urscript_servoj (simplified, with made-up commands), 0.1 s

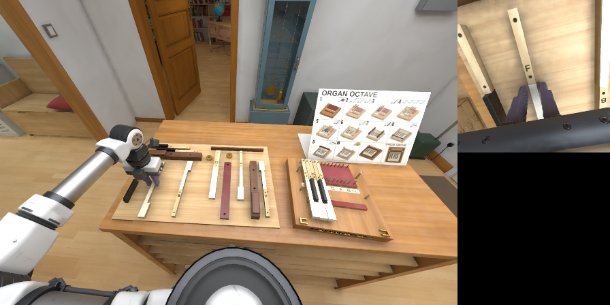R joints -97 90 89 109 90 91 -13, 591 317 930, 0 0 -100, 1 -100 0, 21. Torso joints 666. Base. Camera 251 6 1459, 70 5 -71, 7 -100 0
servoj([-1.6913, 1.5675, 1.5499, 1.9108, 1.5654, 1.5890, -0.2336])
rq_move(206)
set_torso([0.666])
set_base([0.000, 0.000, 0.0000])

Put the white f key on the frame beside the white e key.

servoj([-1.6917, 1.5662, 1.5519, 1.9115, 1.5681, 1.5868, -0.2339])
rq_move(254)
